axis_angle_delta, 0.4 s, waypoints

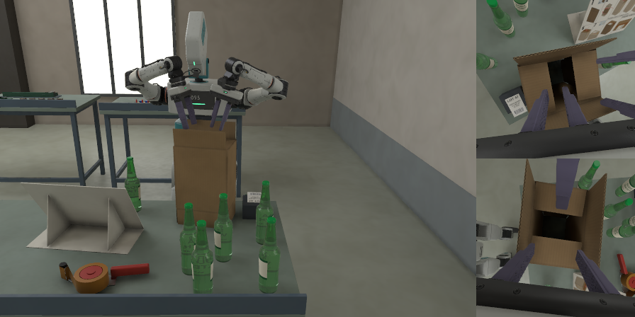R 499 68 1188, 4 26 -96, 100 -8 2, 88. L 507 189 1188, 6 -27 -96, -11 -96 27, 30. Base. Camera 2000 506 1592, -93 -14 -34, -15 99 1

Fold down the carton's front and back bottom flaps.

right position: -8.1 9.5 3.3; rotation: 0.72 -0.65 0.25 28.4
left position: 8.0 -0.1 3.9; rotation: -0.91 -0.42 -0.07 20.1
base: 0.0 0.0 0.0
